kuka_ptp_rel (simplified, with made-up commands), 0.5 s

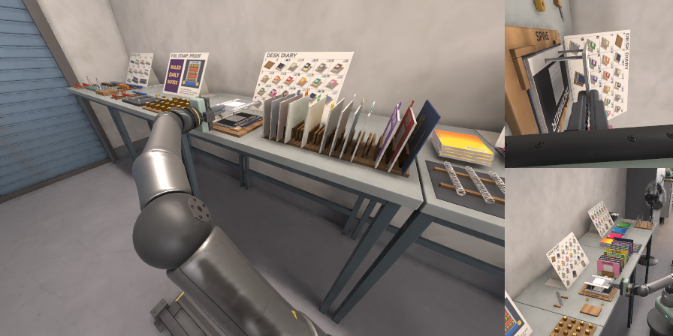R joints -64 41 -61 67 125 -54 -1, 697 156 81, 73 -69 0, 0 0 100, 3. Torso joints 75. Base. Head -9 34. Camera 20 137 256, 82 -12 -56, -15 -99 0

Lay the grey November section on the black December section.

PTP_REL {A1 -1.56, A2 1.29, A3 -0.42, A4 4.93, A5 -2.15, A6 1.60, A7 5.74}
GRIP(18.1)
